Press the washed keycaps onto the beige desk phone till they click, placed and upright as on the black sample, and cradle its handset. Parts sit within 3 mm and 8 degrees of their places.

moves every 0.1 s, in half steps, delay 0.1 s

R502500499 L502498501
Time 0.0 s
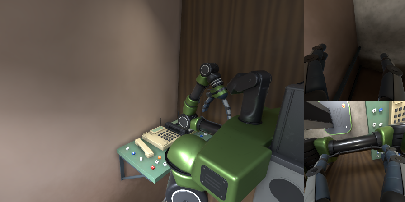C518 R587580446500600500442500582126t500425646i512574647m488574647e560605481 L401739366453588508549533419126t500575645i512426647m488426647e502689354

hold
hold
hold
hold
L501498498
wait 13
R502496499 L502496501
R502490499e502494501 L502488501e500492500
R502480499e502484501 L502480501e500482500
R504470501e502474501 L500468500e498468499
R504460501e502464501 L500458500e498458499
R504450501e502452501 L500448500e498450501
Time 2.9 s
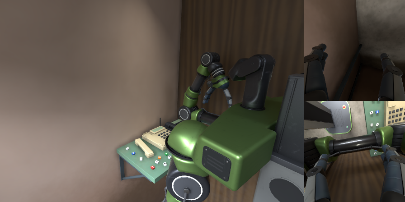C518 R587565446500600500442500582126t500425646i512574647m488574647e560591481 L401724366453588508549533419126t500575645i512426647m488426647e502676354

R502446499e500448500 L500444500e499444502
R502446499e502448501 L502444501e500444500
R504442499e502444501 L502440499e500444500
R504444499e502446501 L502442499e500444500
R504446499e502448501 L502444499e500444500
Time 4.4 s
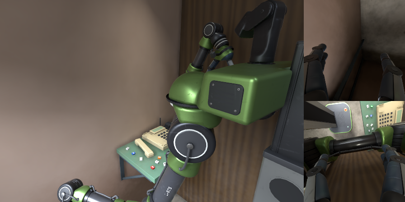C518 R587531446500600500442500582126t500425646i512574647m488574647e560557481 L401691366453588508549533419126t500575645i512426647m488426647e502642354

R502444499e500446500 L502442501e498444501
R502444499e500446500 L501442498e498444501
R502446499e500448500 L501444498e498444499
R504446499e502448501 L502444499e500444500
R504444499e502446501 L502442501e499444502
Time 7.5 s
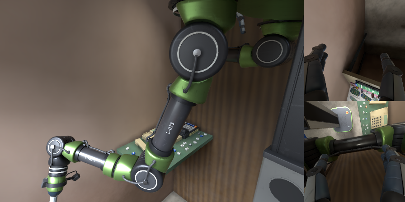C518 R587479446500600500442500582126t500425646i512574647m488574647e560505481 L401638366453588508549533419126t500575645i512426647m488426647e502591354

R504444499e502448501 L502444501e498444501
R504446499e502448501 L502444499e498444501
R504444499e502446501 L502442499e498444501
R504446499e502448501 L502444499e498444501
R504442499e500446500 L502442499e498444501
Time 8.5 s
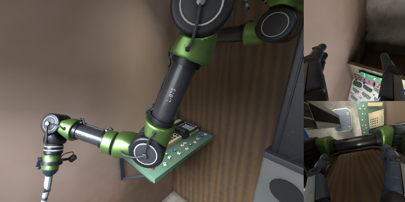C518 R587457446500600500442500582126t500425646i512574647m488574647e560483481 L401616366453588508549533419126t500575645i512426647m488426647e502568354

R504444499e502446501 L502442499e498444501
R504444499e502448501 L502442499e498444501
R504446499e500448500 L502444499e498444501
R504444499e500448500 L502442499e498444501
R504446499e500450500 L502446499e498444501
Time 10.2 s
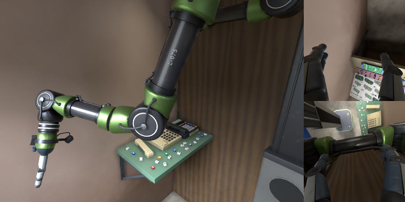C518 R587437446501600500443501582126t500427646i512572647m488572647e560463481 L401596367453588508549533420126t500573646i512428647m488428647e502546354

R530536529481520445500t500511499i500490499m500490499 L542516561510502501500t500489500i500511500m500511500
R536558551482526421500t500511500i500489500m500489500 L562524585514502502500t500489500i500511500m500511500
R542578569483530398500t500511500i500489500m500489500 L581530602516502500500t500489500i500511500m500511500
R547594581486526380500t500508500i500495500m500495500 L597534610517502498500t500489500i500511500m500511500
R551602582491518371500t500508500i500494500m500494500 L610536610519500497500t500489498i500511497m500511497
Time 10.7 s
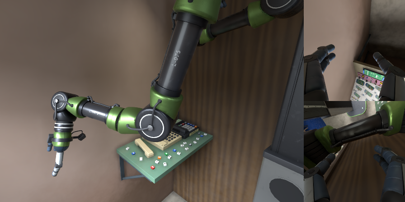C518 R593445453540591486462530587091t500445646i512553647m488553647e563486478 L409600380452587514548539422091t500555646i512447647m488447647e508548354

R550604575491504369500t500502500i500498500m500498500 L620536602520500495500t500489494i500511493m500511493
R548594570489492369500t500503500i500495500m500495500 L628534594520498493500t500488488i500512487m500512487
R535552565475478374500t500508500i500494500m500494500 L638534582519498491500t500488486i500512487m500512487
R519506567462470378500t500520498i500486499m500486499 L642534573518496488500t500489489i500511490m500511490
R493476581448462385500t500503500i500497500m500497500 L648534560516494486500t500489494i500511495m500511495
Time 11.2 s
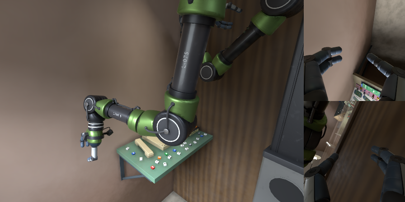C518 R603462467592532478503552586079t500452646i512548647m488548647e583529456 L430607399454586523550546427057t500538638i512464637m488464637e521550352

R468468599438456391500t500494500i500503500m500503500 L653532547517492484500t500490498i500510499m500510499
R442482617431452399500 L657532531513488481500t500494500i500505500m500505500
R425502627429450407500 L659530515512486478500t500499500i500501500m500501500
R416528629429450417500 L660526497510482478500t500496498i500503499m500503499
R411552625430452428500t500499500 L661524478507478475500t500499500i500501500m500501500
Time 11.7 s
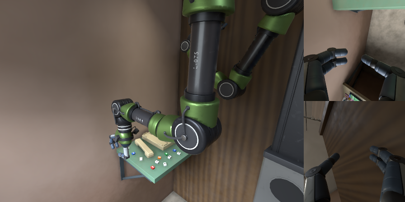C518 R599457486588454508530569566073t500454646i512545647m488545647e600545435 L460614410461587530558548435030t500524630i512477631m488477631e534551342

R412574615432454437500 L659520461503474472500t500496498i500503499m500503499
R414590606434458445500 L655516446499472471500t500494497i500505498m500505498
R420606593435460450500 L648512432497468470500t500500501i500501500m500501500
R423618581436464454500 L641506419494466469500t500502502i500499501m500499501
R430628568437466458500 L636500410490462468500
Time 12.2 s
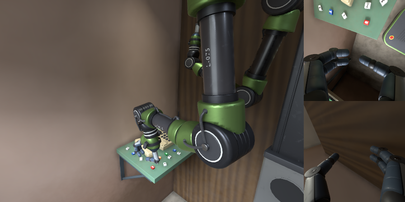C518 R579471514546438563549577541075t500453646i512546647m488546647e611549422 L495619403473593526578537449020t500519627i512481629m488481629e543548326

R435636557437468463500 L629494402486460467500
R442644547439470465500 L624486398482460468500
R449650536438472467500 L616482398480460468500
R457656524440474470500 L601478407480464472500
R463660513439476472500 L583478421481470476500
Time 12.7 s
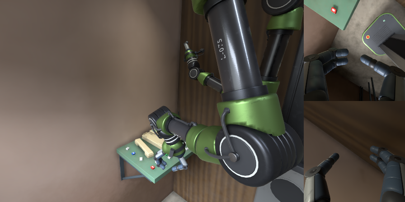C518 R565500527515464592562576520075t500453646i512546647m488546647e619551412 L522618384488599511594515470025t500522630i512479631m488479631e549541308

R471662501439478473500 L561482440486478482500
R475664491441478474500 L540486459491484487500
R483664479440480476500 L523492477
R489662470440482476500
R498660460440484478500
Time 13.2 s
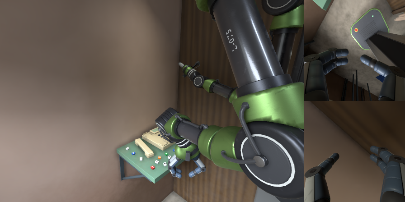C518 R558534528496504600574567500075t500453646i512546647m488546647e625550404 L534614372499600500599501485026t500522630i512479631m488479631e552535299

R503660451442486478500
R510656440442486478500
R516652432442488478500
R522646423442490478500
R528642416444490479500
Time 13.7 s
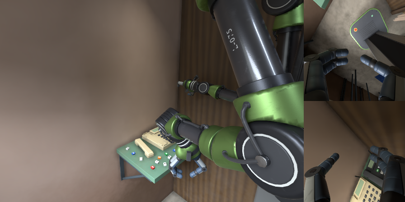C518 R558567518490544589585551484075t500453646i512546647m488546647e630549396 L534614371499600500599501486026t500522630i512479631m488479631e552535298

R534636410444492479500
R540630403444492479500
R544622396444494479500
R549616391444494479500
R553606386445496479500
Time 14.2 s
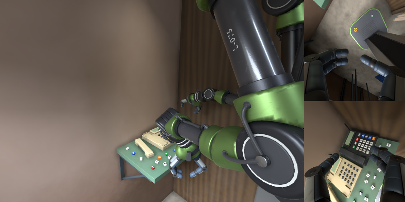C518 R564593501494573568591532474075t500453646i512546647m488546647e635547389 L534614371499600500599501486026t500522630i512479631m488479631e552535298

R555598386445498479500
R552580396453498481500
R547564409459498483500
R534544433471498486500
R525528453480500491500
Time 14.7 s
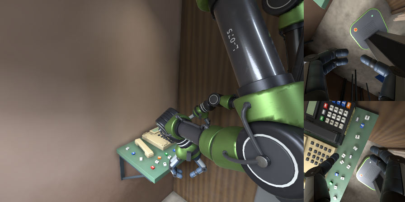C518 R576615477505594535595507469075t500453646i512546647m488546647e639545384 L534614371499600500599501486026t500522630i512479631m488479631e552535298

R513514474489500495500
hold
R501502496
hold
hold
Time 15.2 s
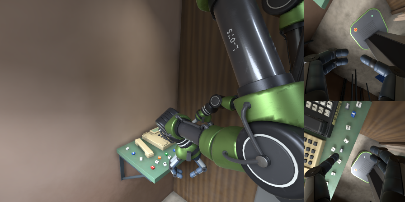C518 R579619470509596527595500469075t500453646i512546647m488546647e640545383 L534614371499600500599501486026t500522630i512479631m488479631e552535298

B503498500
B513494501
L499500502498500499500 B526487503
B539481504
B548476504
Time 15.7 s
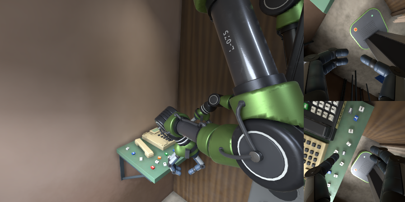C518 R577618476508596527595500470075t500453646i512546647m488546647e639545389 L533614377499600501599501486026t500522630i512479631m488479631e551535304

B553474505
B553475505
L503498497 B548477505
B539481504
B527486503
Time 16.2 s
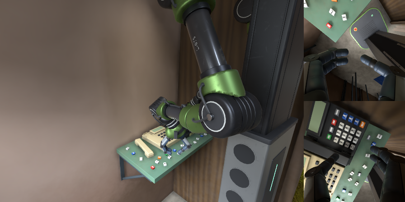C518 R570619509508596526596500471075t500453646i512546647m488546647e634545419 L528614409500600499599500488026t500522630i512479631m488479631e547535333

B514493501
hold
hold
hold
hold
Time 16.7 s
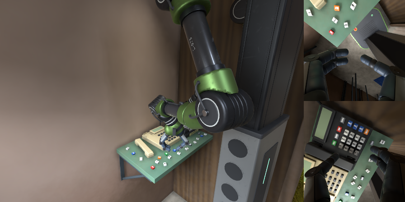C518 R569619513508596527596500472075t500453646i512546647m488546647e633544427 L527614413500600500599500488026t500522630i512479631m488479631e546535340

hold
hold
hold
hold
hold
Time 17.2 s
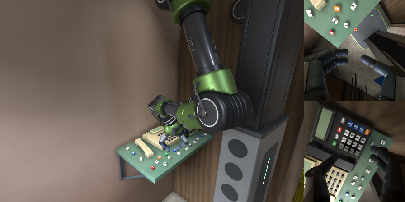C518 R569619514508596527596500472075t500453646i512546647m488546647e632545427 L527614413500600499599500488026t500522630i512479631m488479631e546535341

R500502492500492500500t500501500i500498500m500498500 L520504511500480500500
R498506485498480501500t500510489i500490489m500490489 L540510527502458501500
R497514472492460500500t500512486i500488486m500488486 L558514540502442501500
R494520461489440501500t500512486i500488486m500488486 L560512541502440499500
R495528447486416498500t500511492i500490492m500490492 L546508529503454497500
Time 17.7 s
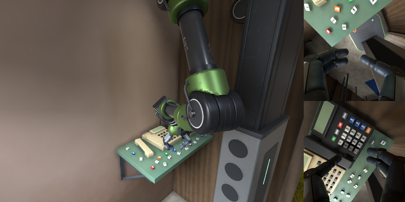C518 R569620511506596526598500481057t500462638i512536638m488536638e632544426 L532616417499600500600501505026t500522630i512479631m488479631e539535337

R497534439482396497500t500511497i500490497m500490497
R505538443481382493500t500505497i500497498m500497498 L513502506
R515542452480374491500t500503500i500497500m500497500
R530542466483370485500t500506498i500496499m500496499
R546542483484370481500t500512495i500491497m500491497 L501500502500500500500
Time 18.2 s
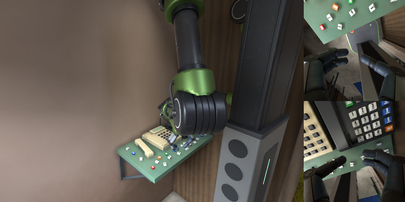C518 R569627500495599515588497548035t500474629i512526630m488526630e626546428 L538617420500600500597500525026t500522630i512479631m488479631e529534334

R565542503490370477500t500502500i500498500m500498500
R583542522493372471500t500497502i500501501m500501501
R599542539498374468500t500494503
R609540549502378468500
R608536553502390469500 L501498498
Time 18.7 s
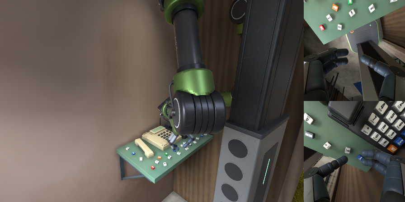C518 R581636500501600507516493598028t500477629i512522630m488522630e618550440 L538617420500600500597500525026t500522630i512479631m488479631e529534334

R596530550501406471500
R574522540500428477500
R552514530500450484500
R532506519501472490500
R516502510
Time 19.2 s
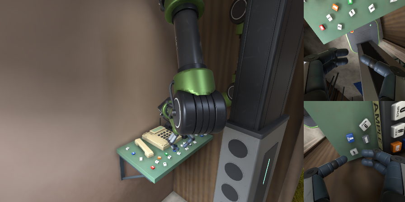C518 R600642510511599511452495588029t500476629i512523631m488523631e615550446 L538616420500600500597500525026t500522630i512479631m488479631e529534334

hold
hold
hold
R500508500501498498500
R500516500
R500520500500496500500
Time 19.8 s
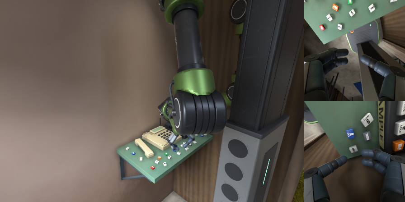C518 R601642511512599512449495586029t500476629i512523631m488523631e615550446 L538616420500600500597500525026t500522630i512479631m488479631e529534334

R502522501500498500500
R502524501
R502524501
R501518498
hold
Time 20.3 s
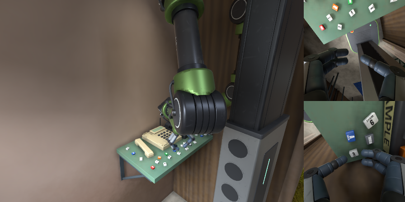C518 R601647511512598512448496585029t500476629i512523631m488523631e614551449 L538616420500600500597500525026t500522630i512479631m488479631e529534334

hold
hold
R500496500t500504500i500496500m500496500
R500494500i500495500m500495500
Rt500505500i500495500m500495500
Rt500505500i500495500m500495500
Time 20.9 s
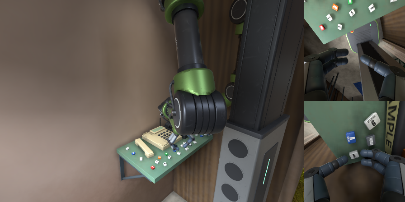C518 R601648511512598512448496585024t500479629i512520631m488520631e614551449 L538617420500600500597500525026t500522630i512479631m488479631e529534334

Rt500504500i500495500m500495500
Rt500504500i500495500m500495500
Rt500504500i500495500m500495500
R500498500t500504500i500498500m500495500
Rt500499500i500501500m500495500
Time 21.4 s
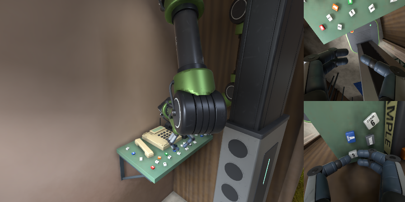C518 R601647511512598513448496585011t500485629i512514631m488513631e614551449 L538616420500600500597500525026t500522630i512479631m488479631e529534334

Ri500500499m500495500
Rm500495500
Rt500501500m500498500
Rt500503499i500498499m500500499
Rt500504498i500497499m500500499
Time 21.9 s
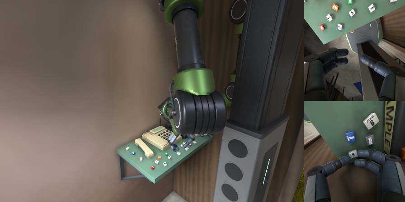C518 R601647511512598512448496585009t500484629i512514630m488506631e614551449 L538616420500600500597500525026t500522630i512479631m488479631e529534334

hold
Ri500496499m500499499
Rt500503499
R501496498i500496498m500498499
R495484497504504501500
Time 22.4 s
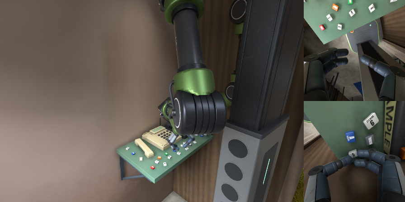C518 R601647511512598512448496585006t500487628i512514631m488506629e614551449 L538616420500600500597500525026t500522630i512479631m488479631e529534334

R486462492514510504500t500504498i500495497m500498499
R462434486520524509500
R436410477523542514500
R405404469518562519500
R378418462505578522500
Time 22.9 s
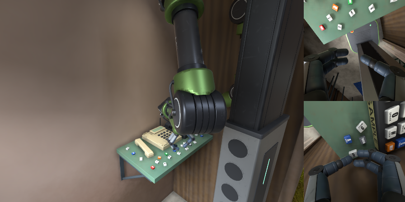C518 R596638509511597520458486590005t500487628i512514631m488504628e618550442 L538616420500600500597500525026t500522630i512479631m488479631e529534334

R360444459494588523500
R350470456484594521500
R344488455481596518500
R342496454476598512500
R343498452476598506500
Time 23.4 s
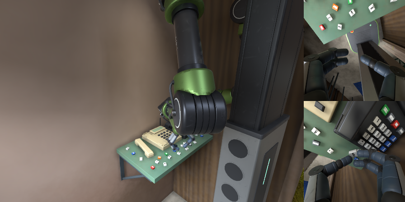C518 R572628502509598516510483598005t500487628i512514631m488504628e619550445 L538616420500600500597500525026t500522630i512479631m488479631e529534334

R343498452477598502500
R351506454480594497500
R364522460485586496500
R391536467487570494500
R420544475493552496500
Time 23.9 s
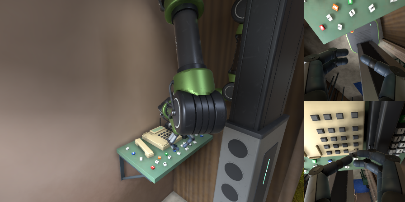C518 R541628493512599496569495572005t500487628i512514631m488504628e610551455 L538616420500600500597500525026t500522630i512479631m488479631e529534334

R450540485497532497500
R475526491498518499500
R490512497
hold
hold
